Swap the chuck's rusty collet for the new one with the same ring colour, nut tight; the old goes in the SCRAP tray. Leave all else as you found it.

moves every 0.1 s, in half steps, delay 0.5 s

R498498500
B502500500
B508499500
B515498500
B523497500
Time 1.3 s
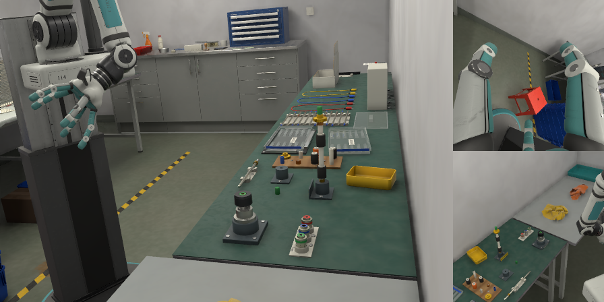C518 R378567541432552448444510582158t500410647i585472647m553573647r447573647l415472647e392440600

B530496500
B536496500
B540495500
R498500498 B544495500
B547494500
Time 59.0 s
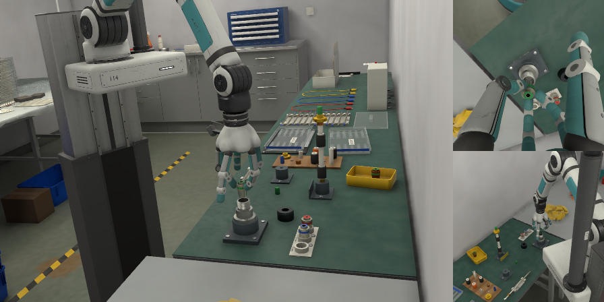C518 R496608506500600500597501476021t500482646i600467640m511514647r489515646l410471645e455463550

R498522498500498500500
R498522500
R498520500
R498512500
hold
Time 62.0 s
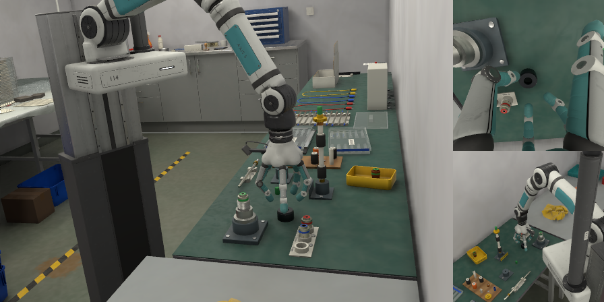C518 R523625522500600500598500519060t500462646i612464630m522530647r478531646l387463629e472481557

R498538500t500502500m499499500r501499500
R498526500t500507498i499501501m497496498r503496498l502501501
R498512500t500501500i503499497m500499500r501500500l498499498
R496502501t500501500i504499497m499499500r501499500
Rt500497501m501502501r499501501l496499496
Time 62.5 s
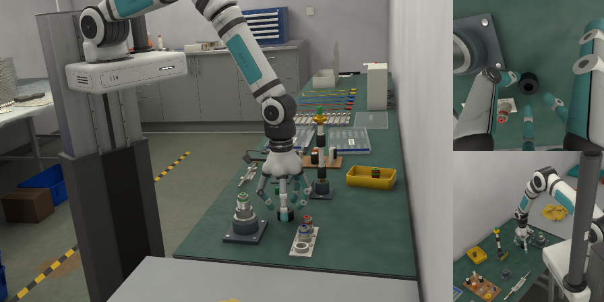C518 R523633522500600500598500519055t500464646i613463629m521528646r479529646l387463629e473486556

Rt500500501m500500501r500500501l497499497
Rt500504501m498497501r502497501
Rt500508500m496494500r504494500
Rt500505500m497496500r506492500
Rt500505500m497495500r503496500
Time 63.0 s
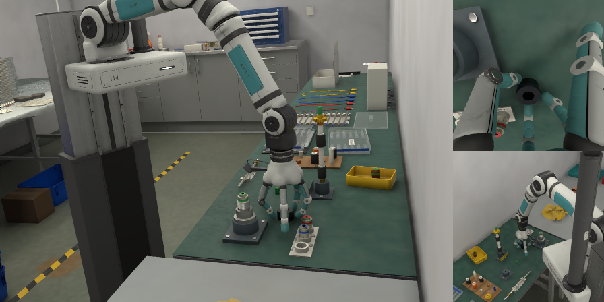C518 R523638522500600501598499519051t500467646i611464631m519527646r480528646l390464632e474491555

Rt500502499m499499499r500500499
Rt500508496i498501502m496495497r503496497l499500499
Rt500513494i494502505m493491495r507491495l502501502
R498498500t500512495r506491496l505502504
Rt500513494i494502505m493490495r507490495l506502505
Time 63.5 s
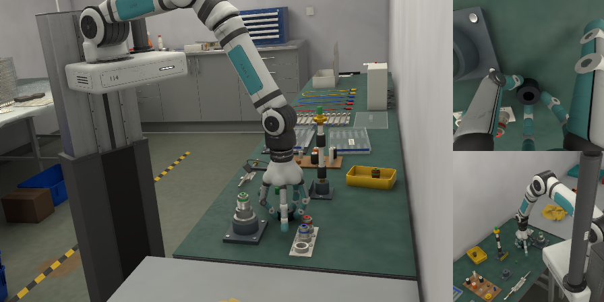C518 R523638522501600501598499519041t500472647i612464629m517523647r483523647l390464632e474491555

Rt500511495i494502505m494492496r506492496l506502504
Ri494502505l506502504
Ri494502504l505502503
R498494500i494502504l507502504
R498476500498498500500i494502504l507502504
R494454503498494500500i494502503l506502504
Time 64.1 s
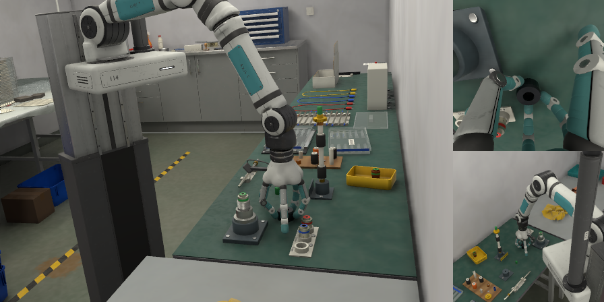C518 R523638522500600501598499519039t500473646i607465634m516522646r483523646l395466636e474491555

R487428508498482500500l505502503
R480414515500472500500i497501502m494491496r506491496
R476416516500468500500t500513494i496501502m493490495r507490495l501500500
R472428515500466500500t500515493m492488494r508489494l501500500
R471440511500464502500i498500501r508488494l501500500
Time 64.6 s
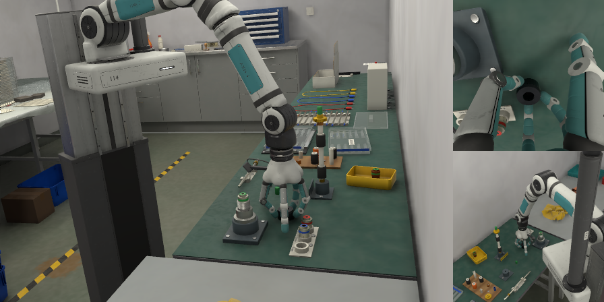C518 R523636522500600500598500519039t500473646i598468641m516522646r483523646l405469642e474490555

R473446506500464502500i498500500l502501501
R474450504500464500500
R472454502500464500500
R471458499500466500500
R473460494500466500500
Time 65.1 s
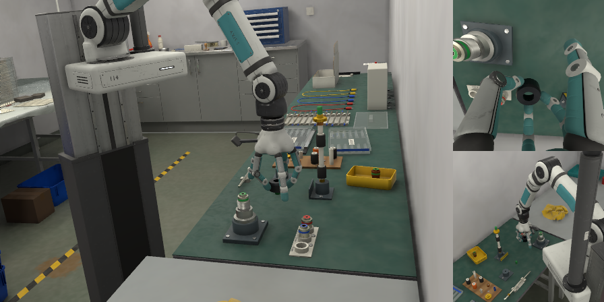C518 R518616526501600499590500543039t500474646i591471645m516522646r483523646l409471645e469471559

R472462488500466502500
R469464485500464502500
R469470481500464500500
R470474474500466500500
R471482468500466500500
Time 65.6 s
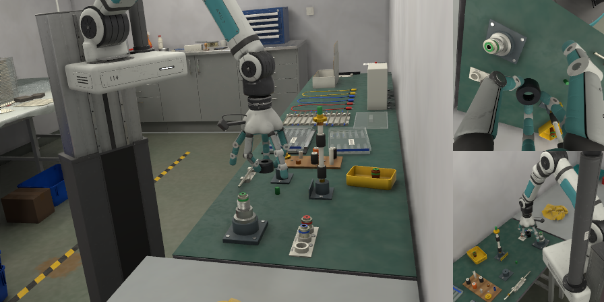C518 R512604526501600499571500571038t500473646i589471645m516522646r483522646l411471645e462459562

R472490464500464500500
R474500462500464500500
R477510459500466502500
R481520460500466500500
R484526464500464500500
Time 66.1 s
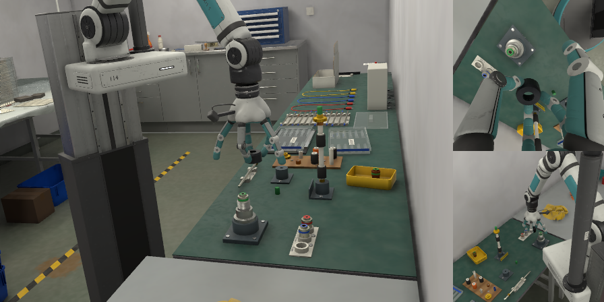C518 R504595522500600499543500590038t500473646i589471645m516522646r483522646l411471645e455452562

R485536472500464500500
R491542479500466500500
R494540487498476500500
R495532495498486500500
R498516500500492498500
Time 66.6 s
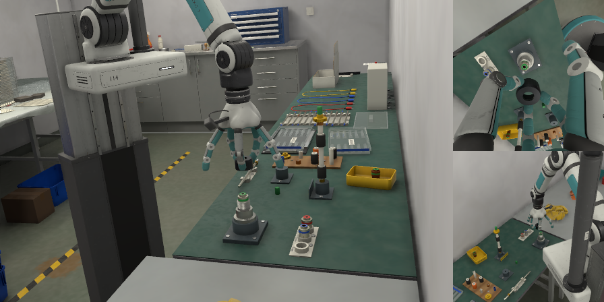C518 R498597511500600500511500599038t500473646i589471645m516522646r483522646l411471645e452455556

R498502500500498498500
hold
hold
R498508500
R498518500
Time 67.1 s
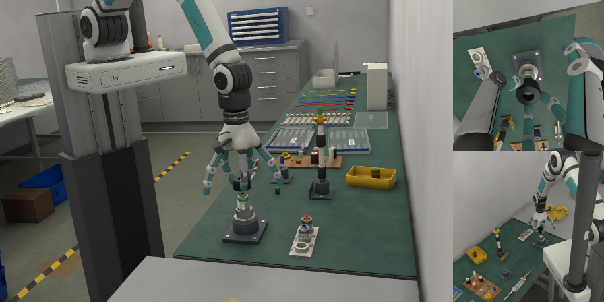C518 R496608506499600500485500599038t500473646i589471645m516522646r483522646l411471645e455463550

R496522503
R496520503500498500500
R496520501
R498518500
R498510500
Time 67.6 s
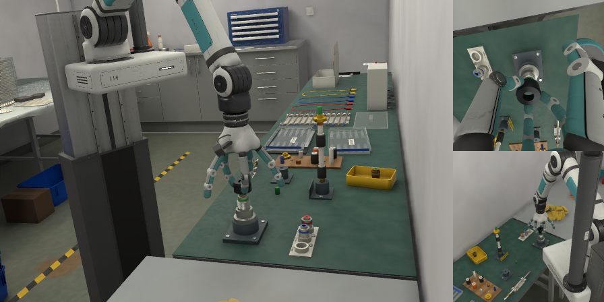C518 R496609506500600500484500599038t500473646i589471645m516522646r483522646l411471645e455464549

hold
hold
R498500500500520500500
R498500500500542500500
R498500500500568500500
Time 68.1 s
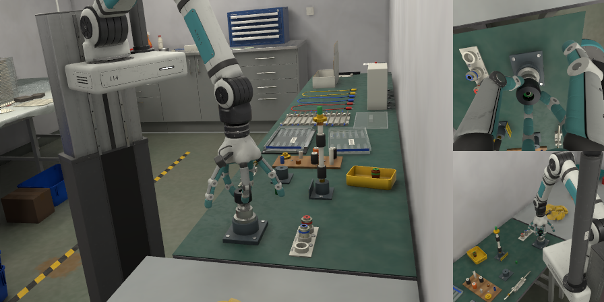C518 R496616506500600500483500598038t500473646i589471645m516522646r484522646l411471645e457468547

R498500500500592500500
R498500500500602500500
R498500500500602498500
R498500500500602498500
R498500500500604500500
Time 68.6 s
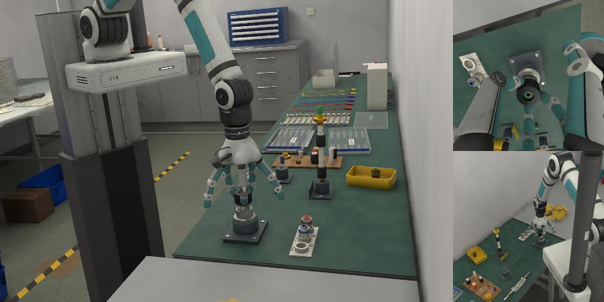C518 R496616506500600500498500600038t500473646i589471645m517522646r484522646l411471645e457469547

R498500500500604500500
R498500500500602500500
R498500500500602500500
R498500500500604500500
R498500500500604498500t500516492m490490494r507489494
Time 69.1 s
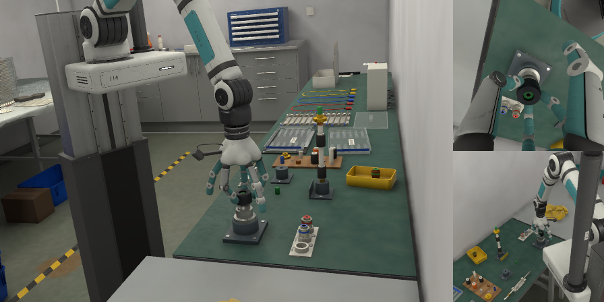C518 R496616506500600500578500563038t500473646i589471645m517521646r484522646l411471645e457469547

R498500500500602498500
R498500500500602500500
R498500500500604500500
R498500500500604500500
R496500501500604498500
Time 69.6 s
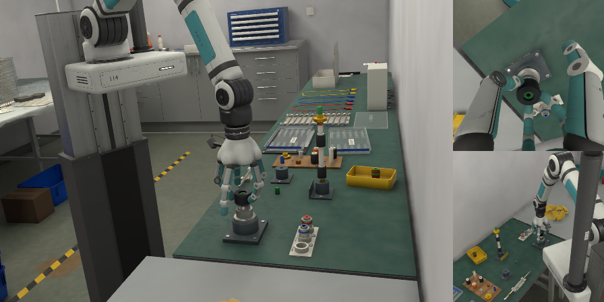C518 R496616506499600500596500471038t500473646i589471645m517521646r484522646l411471645e457469547

R496500501500602498500
R496500501500602500500
R498500500502602500500
R498500500500602500500
R496500501500604500500
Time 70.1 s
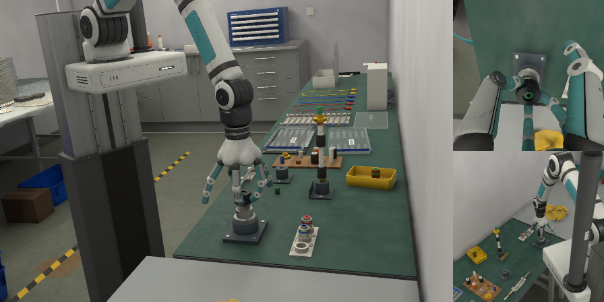C518 R496616506500600500530500405038t500474646i589471645m515522646r483522646l411471645e457469547

R496500501500604500500m492488494r509489494
R496500501500602500500
R496500501500602500500
R496500501500602498500
R496500501500602498500
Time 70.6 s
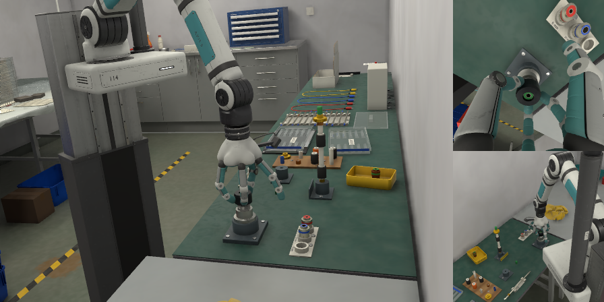C518 R496616506500600500438500421038t500474646i589471645m515522646r483522646l411471645e457469547

R498500500500602500500
R498500500500572500500m491489494r507488495
R496498503500530500500
hold
R498500500
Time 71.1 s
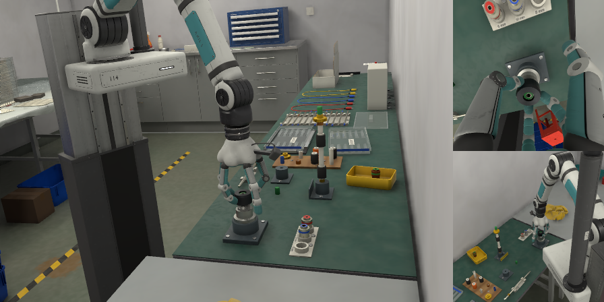C518 R496616506500600500400500507038t500474646i589471645m516522646r484523646l411471645e457469547

hold
Rt500514494m491490495r507489495
R498498500500496500500t500506498m496495498r503495498
R498498500500490500500t500499500m501500500r501500500
R498498500500468498500r500501500
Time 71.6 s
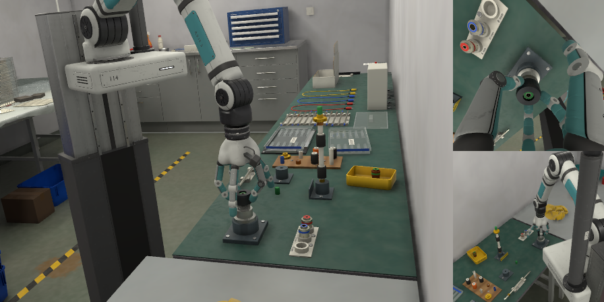C518 R496616506500600500417500556038t500474646i589471645m516522646r484522646l411471645e457469547

R498498500500442498500m501500500r500501500
R498498500500422500500t500500499m501500500
R498498500500406500500t500498500i503499499m501501500r499502500l497499499
R498498500500398500500t500496499m502503499r497504499
R496498501500396500500t500496500m502504499r498503500l498499499
R498498500500394500500t500498500i506498497m502503500l495498497
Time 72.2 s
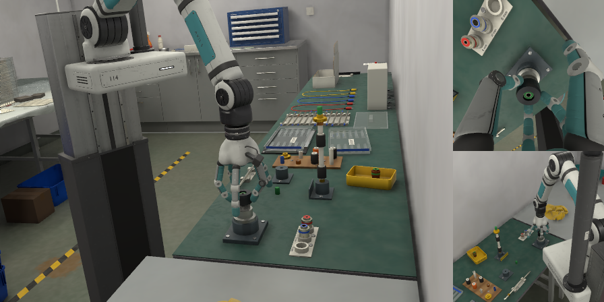C518 R496616506500600500411500545041t500471647i589471645m517523647r483523647l411471645e457469547

R498498500500396500500i512496492m501501500l489496493
R498498500500396500500t500499500i515496491l487496492
R496498501500396500500i514496490l488496491
R496498501500396500500i509497493l491497492
R498498500500396500500i505499496l496499497
